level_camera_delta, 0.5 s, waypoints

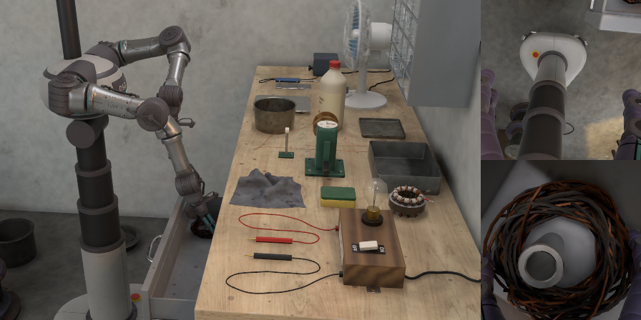R -101 948 1493, 28 94 19, 56 0 -83, 83, tips 0 -51 95, 8 49 96, -8 50 96. L -206 753 1625, 0 100 0, -10 0 -100, 83, tips 0 50 96, 8 -49 97, -8 -49 97. Camera 968, 0 44 90, 100 0 0

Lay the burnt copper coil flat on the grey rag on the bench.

R500477500500500500490t500528505i500481504m500479505 L500500500
